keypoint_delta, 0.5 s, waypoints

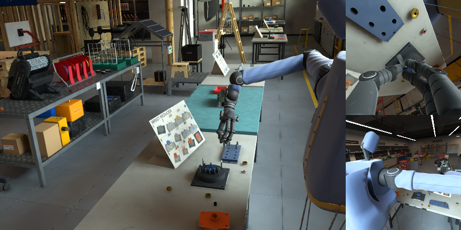R 243 726 1604, -26 80 -54, 46 -39 -80, 1, tips 0 -13 176, 15 13 179, -15 7 177. Base. Camera 871, -2 33 94, 100 5 0

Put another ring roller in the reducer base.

R433522387463493517450496521t500503499i500495498m500500501 B500500500
